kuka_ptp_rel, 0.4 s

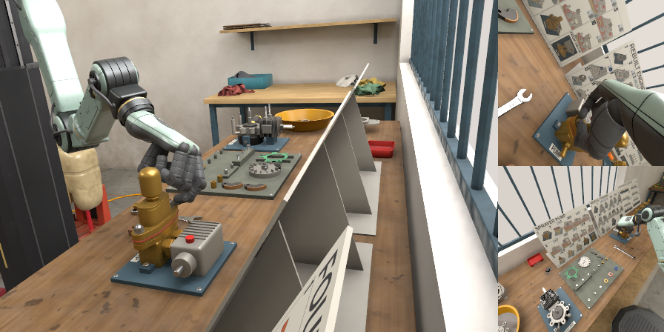R joints 32 14 107 4 -76 -43, 590 -316 85, 4 -45 -89, 100 5 2, 1, tips 18 40 129, 25 67 132, 9 54 76, -14 52 68. Torso joints 640. Base. Camera 936 -873 363, -32 89 -32, 95 31 -7

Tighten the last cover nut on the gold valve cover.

PTP_REL {A1 -0.35, A2 0.02, A3 0.19, A4 -0.63, A5 -0.21, A6 0.50}
GRIP(4.2)
SET_thumb({thumb_x 0.9, thumb_y -2.5, thumb_z -0.1})
SET_index({index_x 0.0, index_y 3.0, index_z 0.1})
SET_base({forward -0.1, left 0.0, turn_left -0.06})
